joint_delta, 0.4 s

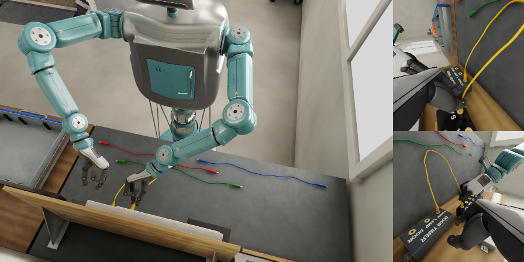R joints 120 27 -146 96 2 -8 44, 606 -154 1052, 77 -14 -62, 0 98 -22, 16, tips 15 25 124, 16 69 126, 6 43 74. L joints 89 17 -116 81 11 -21 21, 611 -5 984, 80 4 -60, -1 100 5, 0, tips 15 -37 125, 17 -53 126, 6 -44 74. Torso joints 391. Base. Camera 840 281 1947, -51 -12 -85, -24 97 0

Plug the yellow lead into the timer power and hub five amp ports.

R500500500500500500500499t500500500i500500500m500500500 L504498498498505501499500t500491498i501507498m500500495 B500500500
